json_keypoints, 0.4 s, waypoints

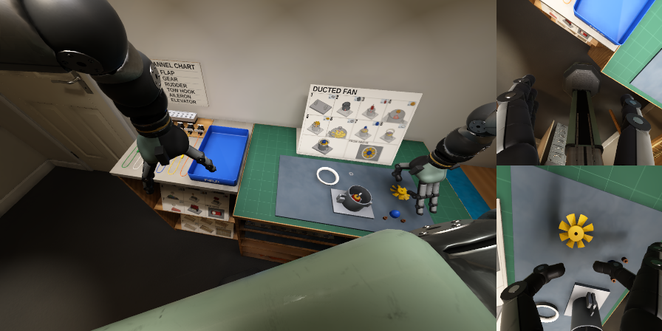R 277 -658 921, 0 1 -100, -100 10 0, 39, tips 0 -30 129, 23 101 131, 0 27 131, -23 98 133. L 405 67 1121, 0 0 -100, 0 -100 0, 126, tips 0 76 145, 23 -74 147, 0 -74 147, -23 -74 147. Base. Camera 125 -24 1470, 59 -17 -79, -28 -96 0
{"right": {"points": [277.3, -659.1, 1041.1, 306.8, -661.3, 921.2, 248.1, -655.7, 921.1], "thumb": [0.0, -29.5, 129.0], "index": [23.0, 101.0, 130.7], "middle": [0.0, 27.1, 131.2], "ring": [-23.0, 98.2, 133.0]}, "left": {"points": [405.7, 66.8, 1240.7, 405.4, -6.0, 1120.6, 405.3, 140.1, 1120.9], "thumb": [0.0, 75.7, 144.9], "index": [23.0, -74.0, 146.6], "middle": [0.0, -74.0, 146.6], "ring": [-23.0, -74.0, 146.6]}, "base": [0.0, 0.0, 0.000]}

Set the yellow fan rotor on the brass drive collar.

{"right": {"points": [274.5, -696.4, 1014.3, 303.7, -698.8, 894.3, 245.1, -693.7, 894.3], "thumb": [0.0, -29.4, 129.1], "index": [23.0, 103.2, 128.5], "middle": [0.0, 27.2, 131.1], "ring": [-23.0, 102.9, 128.5]}, "left": {"points": [405.3, 67.5, 1240.9, 405.1, -5.4, 1120.9, 405.0, 140.7, 1121.0]}, "base": [-0.3, -0.3, 0.000]}
